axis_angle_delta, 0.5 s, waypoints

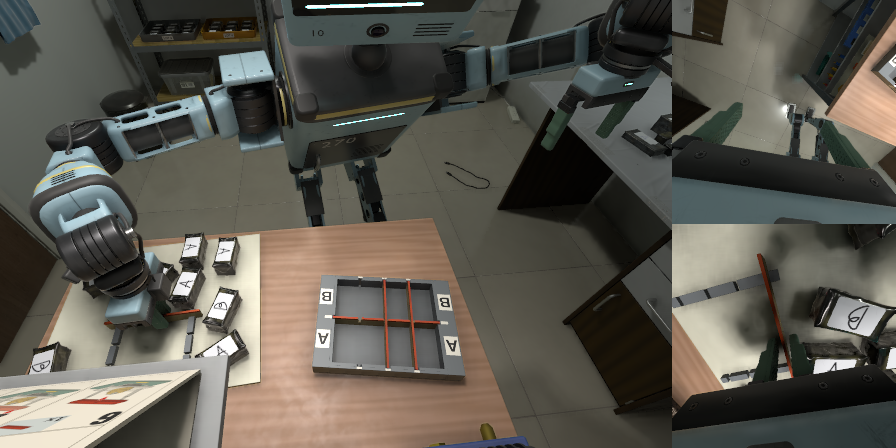R 461 -495 30, 0 0 -100, -99 14 0, 17. L 449 293 248, 0 0 -100, 0 -100 0, 110. Base. Camera 810 -266 595, -63 19 -76, 29 96 0

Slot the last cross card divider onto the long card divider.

right position: 0.0 0.0 0.1; rotation: 0.17 -0.98 0.05 0.1; gripper: 0.0
base: 0.0 0.0 0.0
